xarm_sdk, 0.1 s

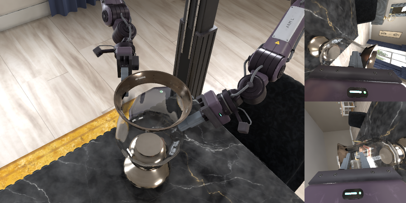R 560 354 383, 53 81 -26, -14 -22 -97, 29. L 506 561 389, 78 -33 -53, 48 -22 85, 0. Camera 919 916 1108, -42 -50 -76, -80 60 5
right.set_servo_cartesian([559.6, 354.2, 383.1, -105.2, 0.0, -33.4])
right.set_gripper_position(221)
left.set_servo_cartesian([505.9, 561.1, 388.6, 122.0, -0.7, 66.3])
left.set_gripper_position(0)

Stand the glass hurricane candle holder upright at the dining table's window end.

right.set_servo_cartesian([549.4, 369.2, 385.6, -105.0, -0.1, -31.1])
right.set_gripper_position(233)
left.set_servo_cartesian([513.2, 545.4, 393.3, 120.2, -0.1, 63.8])
left.set_gripper_position(2)
